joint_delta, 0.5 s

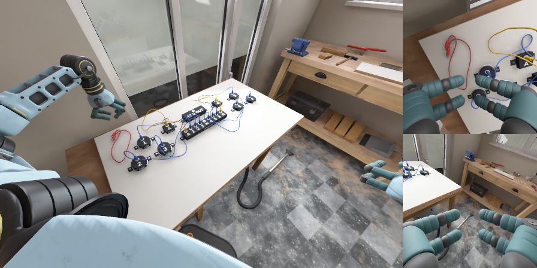R joints -10 19 32 135 39 -64 64, 490 -395 234, 93 0 -36, 11 -96 27, 25, tips 19 -21 109, 19 21 109, -19 21 109, -19 -21 109. L joints 121 95 -116 90 -91 95 -53, 380 554 181, 1 -2 -100, 66 -75 2, 15, tips 19 15 109, 19 -15 109, -19 -15 109, -19 16 109. Torso joints 694. Base. Head 22 50. Camera 120 27 591, 60 25 -76, 38 -92 0

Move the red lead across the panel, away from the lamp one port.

R500500500499500500500500t500500500i500500500m500500500r500500500 L441508475368499415349501t500500500i500500500m500500500r500500500 B500500500
